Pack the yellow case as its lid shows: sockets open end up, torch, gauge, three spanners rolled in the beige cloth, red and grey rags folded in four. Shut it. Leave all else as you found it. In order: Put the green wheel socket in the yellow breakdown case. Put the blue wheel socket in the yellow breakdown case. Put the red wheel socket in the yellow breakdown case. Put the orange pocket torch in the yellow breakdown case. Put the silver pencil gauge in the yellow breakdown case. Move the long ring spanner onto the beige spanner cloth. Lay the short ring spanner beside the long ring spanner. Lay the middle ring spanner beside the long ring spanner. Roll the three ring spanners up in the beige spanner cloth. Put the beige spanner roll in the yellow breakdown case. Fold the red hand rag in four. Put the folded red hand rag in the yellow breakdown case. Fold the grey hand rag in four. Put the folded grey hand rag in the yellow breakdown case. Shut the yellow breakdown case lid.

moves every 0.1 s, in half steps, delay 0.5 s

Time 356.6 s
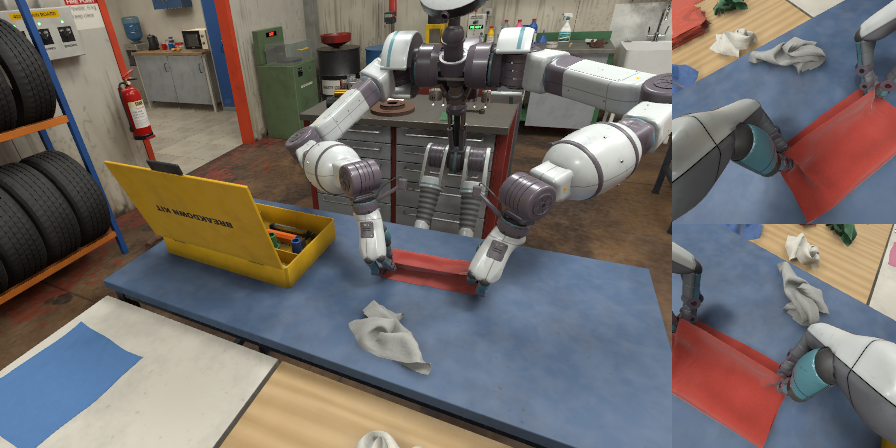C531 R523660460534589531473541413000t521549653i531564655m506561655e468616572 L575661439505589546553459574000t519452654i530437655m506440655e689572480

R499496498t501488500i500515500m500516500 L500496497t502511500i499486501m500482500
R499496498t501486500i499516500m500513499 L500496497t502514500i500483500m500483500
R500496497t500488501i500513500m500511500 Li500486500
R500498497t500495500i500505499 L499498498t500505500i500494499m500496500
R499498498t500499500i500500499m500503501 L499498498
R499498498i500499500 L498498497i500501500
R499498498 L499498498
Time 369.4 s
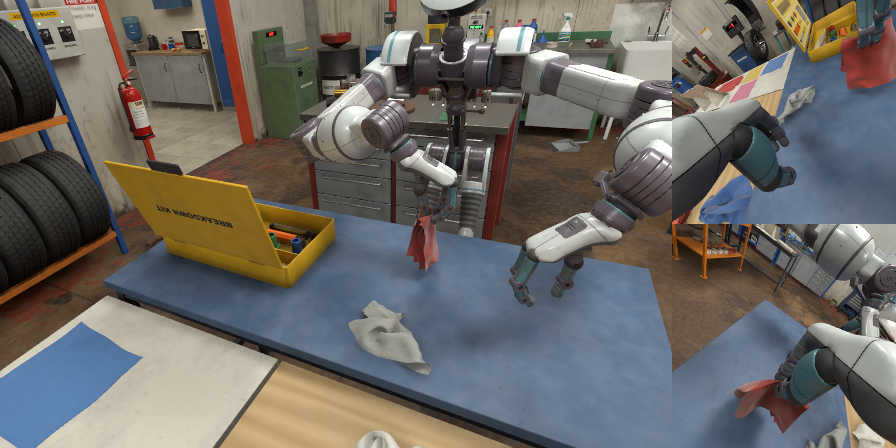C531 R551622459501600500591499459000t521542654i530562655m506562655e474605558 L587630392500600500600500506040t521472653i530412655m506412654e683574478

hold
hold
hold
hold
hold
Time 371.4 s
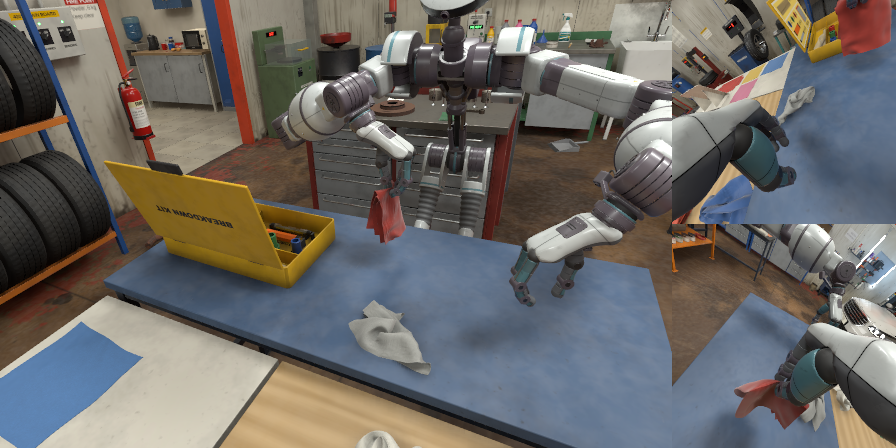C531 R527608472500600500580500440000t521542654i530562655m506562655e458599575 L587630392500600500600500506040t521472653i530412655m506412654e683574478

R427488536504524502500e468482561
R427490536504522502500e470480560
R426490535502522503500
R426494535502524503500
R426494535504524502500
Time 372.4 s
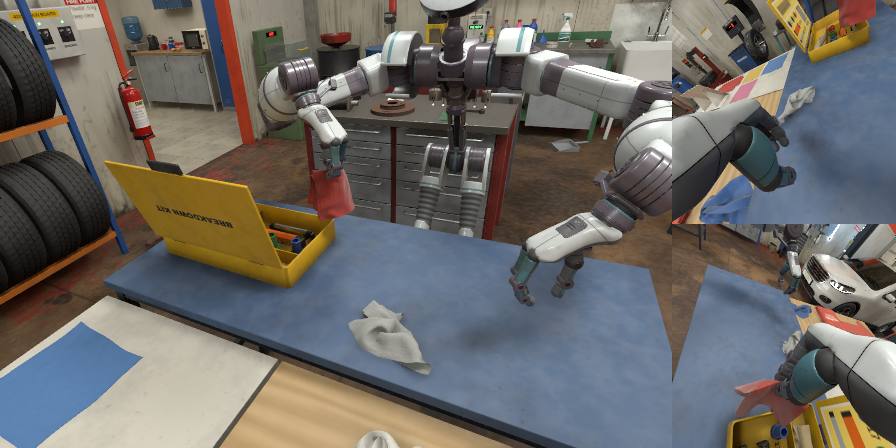C531 R489602491497600505548506413000t520542654i530562655m506562655e441592605 L587630392500600500600500506040t521472653i530412655m506412654e683574478

R425500536504524502500e488480554
R426498535504524502500e489480553
R426502535506524501500
R425498533504526502500
R423502534504526502500
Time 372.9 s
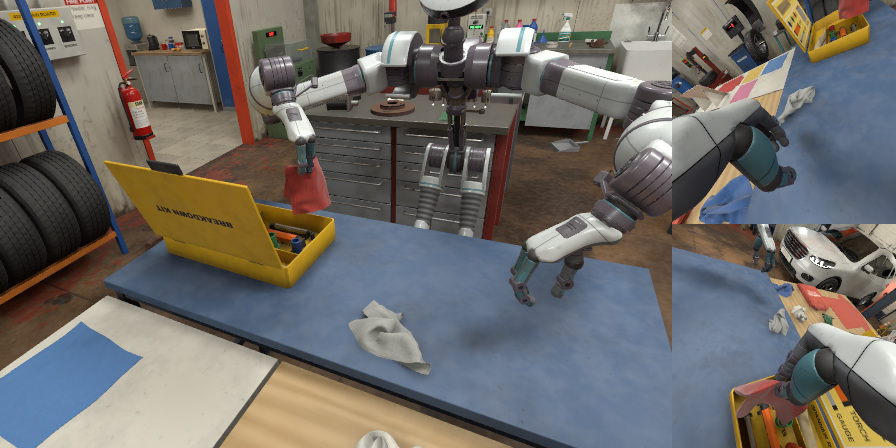C531 R470602500499600509529509405000t520542654i530561655m506562655e438590619 L587630392500600500600500506040t521472653i530412655m506412654e683574478

R425500533504524502500
R423500534504524502500
R426500535504524502500i499487495
R425502536504524502500
R425502533506524501500
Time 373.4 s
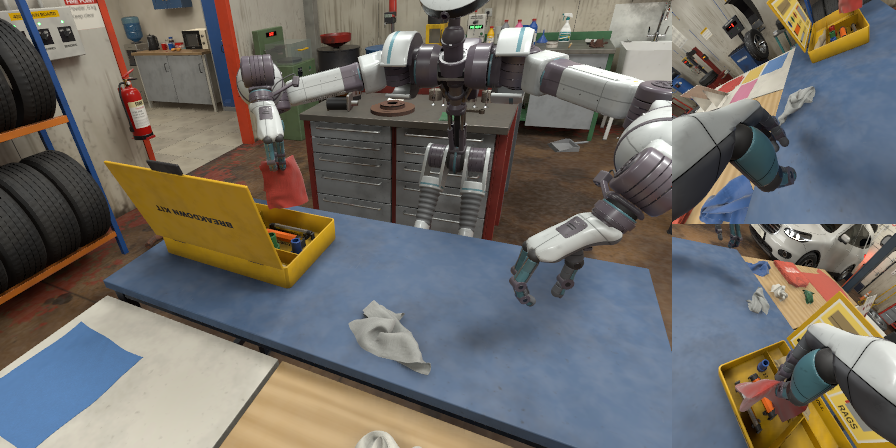C531 R449602510501599513505513401000t520542654i530561654m506562655e435585634 L587630392500600500600500506040t521472653i530412655m506412654e683574478

R424504532506522501500
R425506530506522501500e499488523
R423510530506522501500e499486518
R421512528506520498500
R424516529506520498500
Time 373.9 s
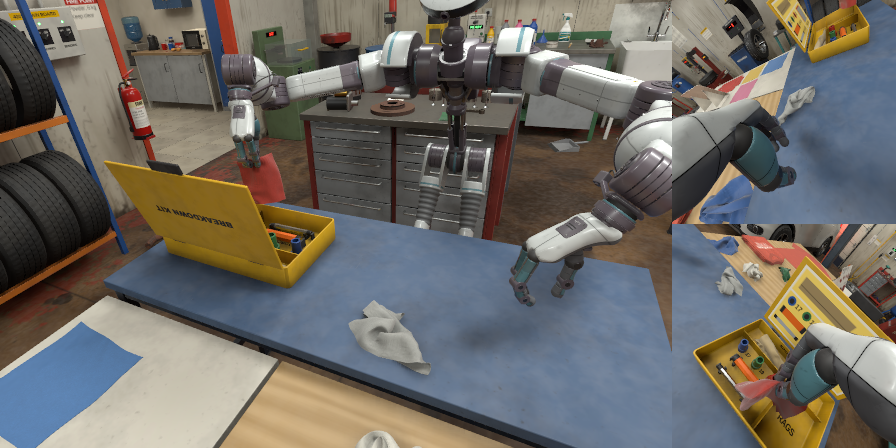C531 R431603519503599516486516402000t520542654i530561654m506562655e435583641 L587630392500600500600500506040t521472653i530412655m506412654e683574478

R427516526507518500500
R433514524507518500500
R449510518504514499500
R467506512503508500500
R485502506
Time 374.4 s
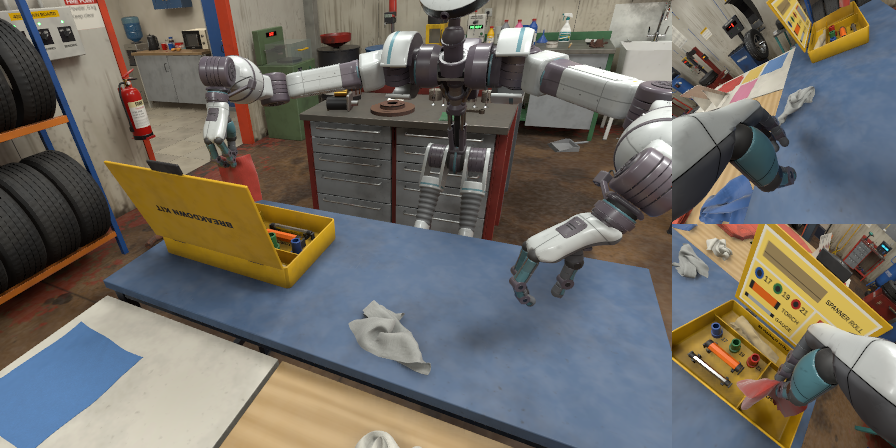C531 R410605527509598520466522409000t519542654i530561654m506562655e434581646 L587630392500600500600500506040t521472653i530412655m506412654e683574478

hold
hold
R500500500
hold
R500500500500502500500
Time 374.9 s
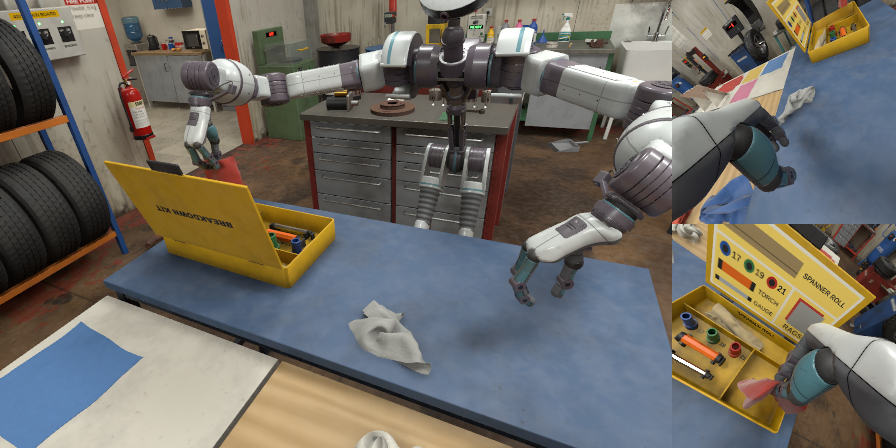C531 R398608532512597523457526413000t519542654i530561654m506562655e434581646 L587630392500600500600500506040t521472653i530412655m506412654e683574478

hold
hold
hold
hold
hold
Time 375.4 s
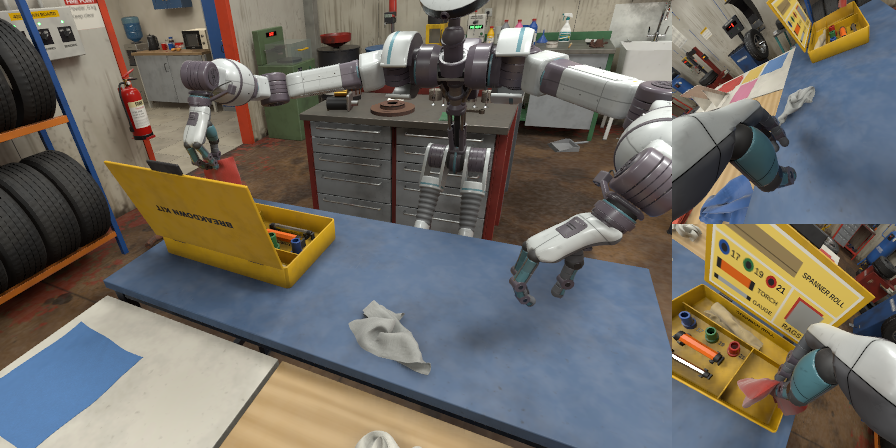C531 R398607532511597523457526413000t519542654i530561654m506562655e434581646 L587630392500600500600500506040t521472653i530412655m506412654e683574478

hold
hold
R500506500
R501514502
R502528503500502500500
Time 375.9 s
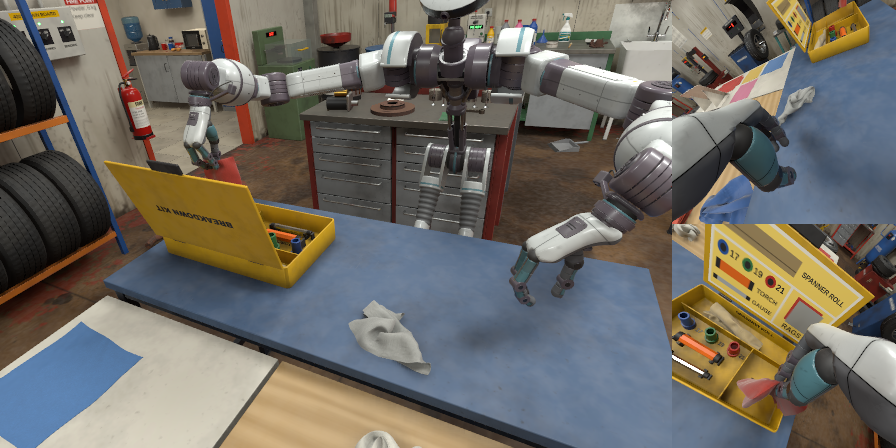C531 R398607532511597523457526414000t519542654i530561654m506562655e434581646 L587630392500600500600500506040t521472653i530412655m506412654e683574478

R502536503
R502544503500502500500
R504546505500502500500
R505546506500504500500e502504516
R506540508e502500519
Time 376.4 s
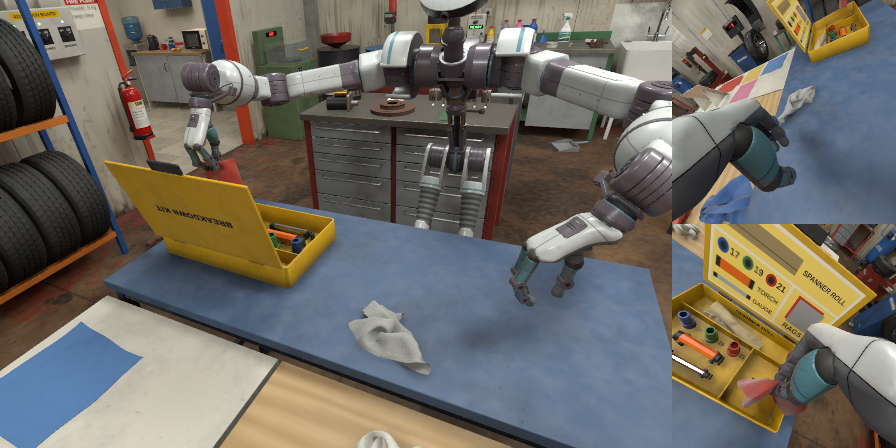C531 R399610532512597523456526414000t519542654i530561654m506562655e435582647 L587630392500600500600500506040t521472653i530412655m506412654e683574478

R507534510e502498519
R509530516
R509526518
R509526518
R510522517
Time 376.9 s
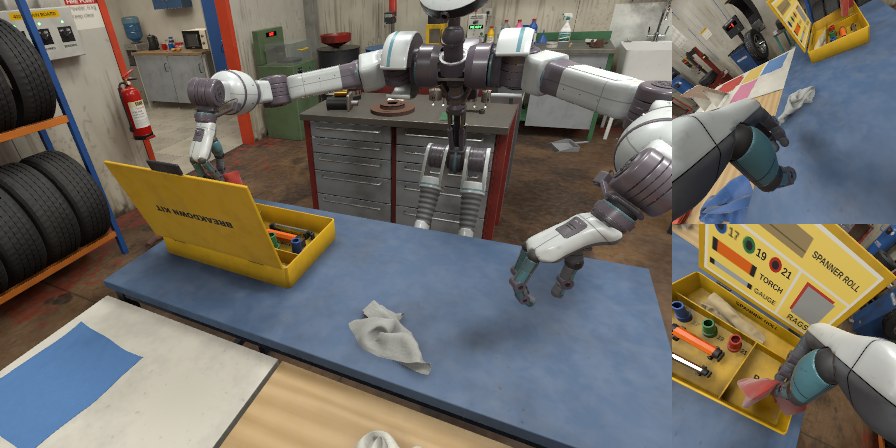C531 R400621533512597523454526415000t519542654i530561654m506562655e435583651 L587630392500600500600500506040t521472653i530412655m506412654e683574478

R509522516
R506522508
R501522502
R496524495
R494522492
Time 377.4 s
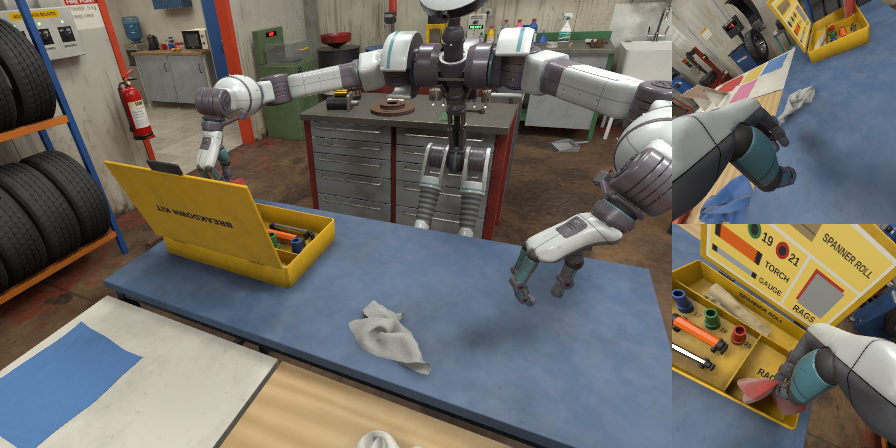C531 R402628538512597523454526415000t519542654i530561654m506562655e436583657 L587630392500600500600500506040t521472653i530412655m506412654e683574478

R497518492
R499510496
R500506497
hold
hold
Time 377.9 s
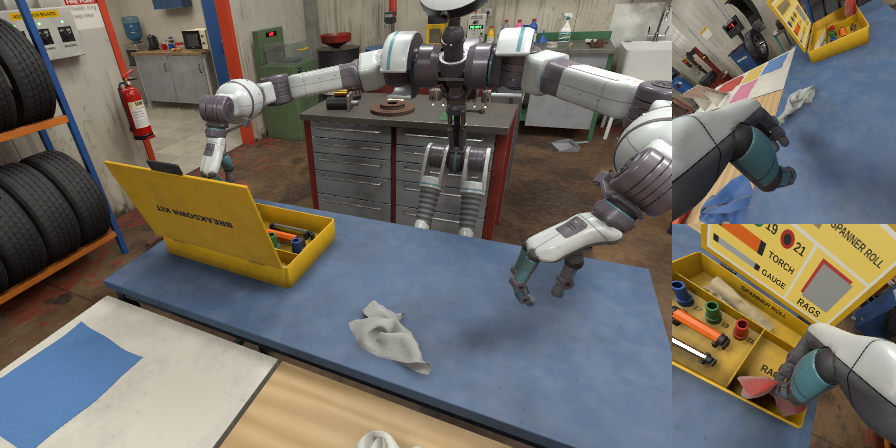C531 R402634538512597523454526415000t519542654i530561654m506562655e436584658 L587630392500600500600500506040t521472653i530412655m506412654e683574478

hold
hold
hold
R499502498
R496506495
